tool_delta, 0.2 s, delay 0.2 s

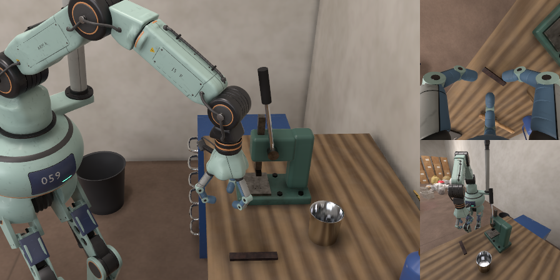R 40 682 823, -1 100 1, 98 0 20, 47, tips 0 -32 133, 27 16 132, -27 16 132. Camera 825, 0 53 85, 100 0 0

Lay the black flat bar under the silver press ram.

R450507569500499516501i501500500m499500500
